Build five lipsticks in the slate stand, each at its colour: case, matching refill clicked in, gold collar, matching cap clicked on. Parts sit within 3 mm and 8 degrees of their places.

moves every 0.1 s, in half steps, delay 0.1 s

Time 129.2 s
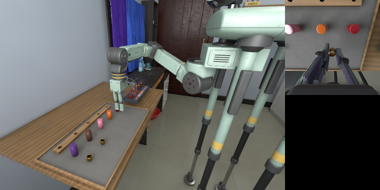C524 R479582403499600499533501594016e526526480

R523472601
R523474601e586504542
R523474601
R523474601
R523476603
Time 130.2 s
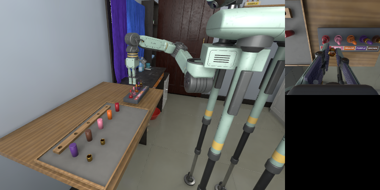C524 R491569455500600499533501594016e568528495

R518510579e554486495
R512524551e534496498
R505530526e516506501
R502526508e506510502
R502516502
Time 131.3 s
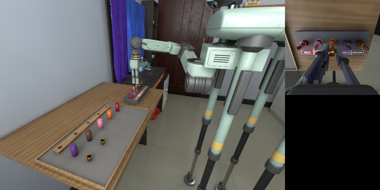C524 R494575471500600500533500594016e580529496

R500520498
R500520498
R500514500
hold
hold
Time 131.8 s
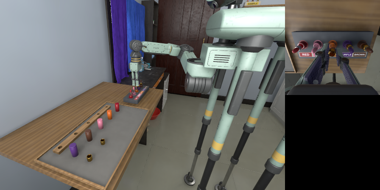C524 R494579470500600500533500594016e580531496

hold
R500500500
R500502500504500498500
R500506500504500496500
R500508500
R500510500
R500512500
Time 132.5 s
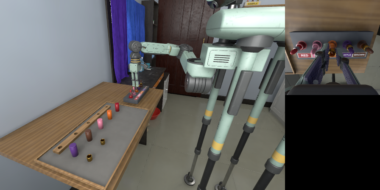C524 R494581470502600502533498594016e579531496

R500512500
R500512500
R500512500
R500512500
R500510500
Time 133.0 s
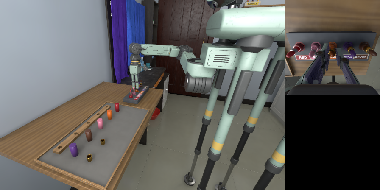C524 R494584470502600502533498594016e579533497

R500510500
R500510500
hold
R500502500
hold
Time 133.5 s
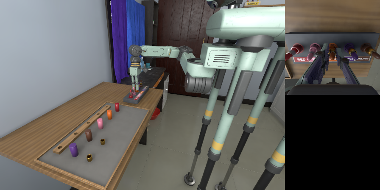C524 R494586470502600502533498594016e579534497

hold
R500500500500500500517
hold
hold
hold
hold
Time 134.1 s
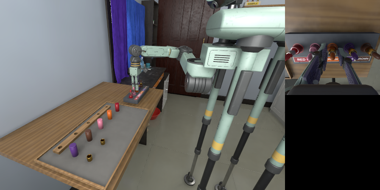C524 R494586470502600502533498594031e579534497

hold
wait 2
R500486500
R500468500
R500442500
R500426496
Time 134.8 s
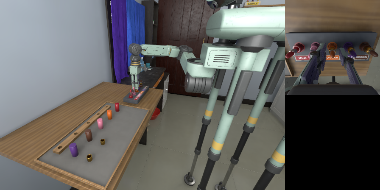C524 R494583471502600502533498594033e579532496

R493432474
R487446445
R478474419
R475496405e445468487
R475510399
